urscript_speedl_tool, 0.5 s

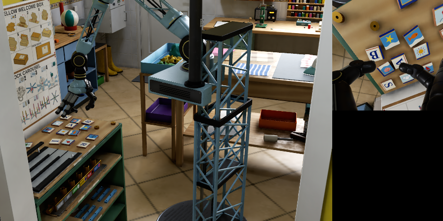R -455 877 2038, -4 100 -7, -74 -7 -67, 48, tips 0 -37 159, 30 123 159, 0 34 160, -30 122 159. Base. Camera 978, 0 40 92, 100 1 0

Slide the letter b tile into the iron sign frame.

speedl(in_tool([-0.024, -0.070, 0.076, 0.00, 0.00, -0.56]), a=5)
rq_move(174)
set_thumb([0.000, 0.000, 0.000])
set_index([0.000, 0.000, 0.000])
set_middle([0.000, 0.000, 0.000])
set_ring([0.000, 0.000, 0.000])
set_base([0.000, 0.000, 0.000])
